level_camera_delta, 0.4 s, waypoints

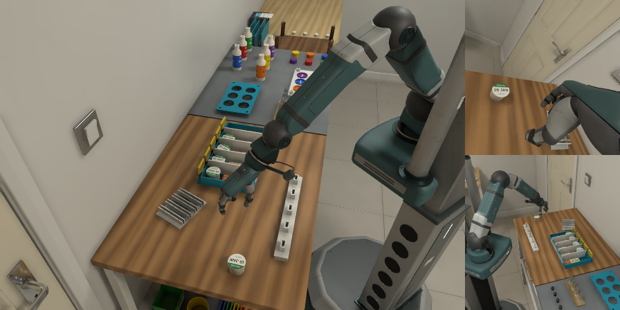R -1 740 639, -6 100 2, -90 -4 -43, 36, tips 16 12 124, 15 81 125, 7 44 74. Base. Camera 866, -1 65 76, 100 1 0

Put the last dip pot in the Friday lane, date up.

R503515400503481498499t500500500i500500500m500500499
